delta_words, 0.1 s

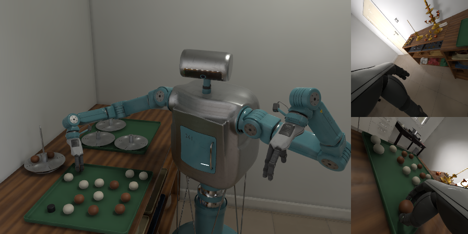R -441 811 1318, 0 100 0, 34 0 -94, 35, tips 15 22 124, 21 73 125, 4 71 125. L 314 496 827, 0 100 0, 65 0 76, 96, tips 15 12 123, 21 -106 124, 4 -106 125. Base. Camera 841, 1 38 92, 100 -2 0

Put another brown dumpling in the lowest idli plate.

R left 6 up 26 away 2 cw 1 close 15t500503500i500498500m500498499 L right 0 B500500500
